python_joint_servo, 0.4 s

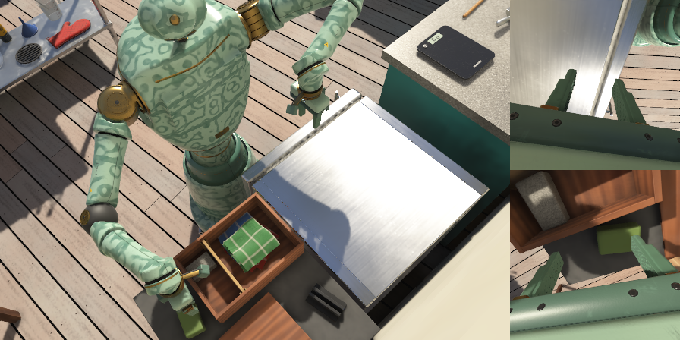R joints 68 48 -40 79 120 -142 -10, 547 -403 119, -1 0 -100, 99 -12 -1, 94. L joints 133 44 -114 123 140 -94 10, 397 179 212, 0 0 -100, -100 -1 0, 50. Torso joints 306. Base. Camera 901 -306 1177, -43 23 -87, 62 77 -10
right.servo_j([1.188, 0.835, -0.704, 1.370, 2.093, -2.484, -0.175])
right.gripper.move(0.094)
left.servo_j([2.328, 0.771, -1.985, 2.140, 2.445, -1.648, 0.177])
left.gripper.move(0.050)
torso.move(0.306)
base.move(0.000, 0.000, 0.000)

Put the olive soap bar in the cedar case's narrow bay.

right.servo_j([1.213, 0.715, -0.615, 1.074, 1.825, -2.382, -0.409])
right.gripper.move(0.099)
